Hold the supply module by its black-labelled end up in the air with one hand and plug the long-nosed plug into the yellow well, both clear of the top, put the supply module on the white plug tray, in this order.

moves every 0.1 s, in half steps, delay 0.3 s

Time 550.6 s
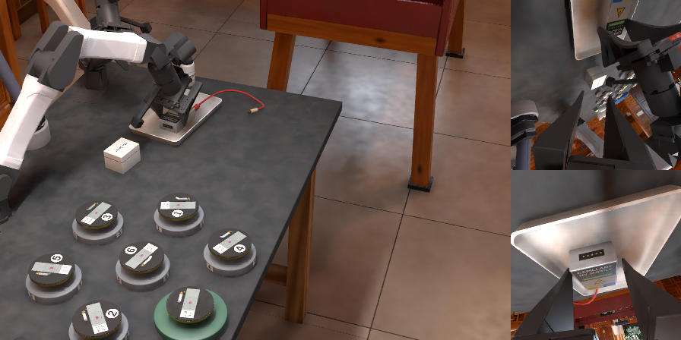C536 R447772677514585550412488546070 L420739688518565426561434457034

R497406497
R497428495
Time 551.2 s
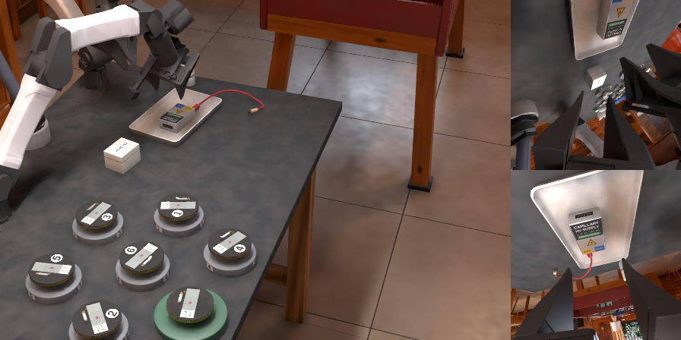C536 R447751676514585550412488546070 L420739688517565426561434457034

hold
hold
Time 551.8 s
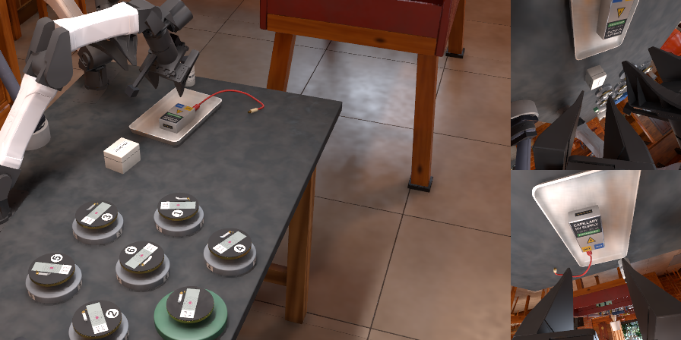C536 R446750676514585550412488546070 L420739688517565426561434457034

hold
hold
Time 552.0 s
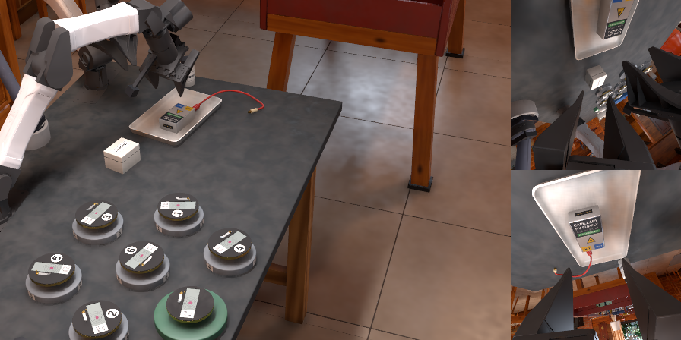C536 R446750676514585550412488546070 L420739688517565426561434457034

done
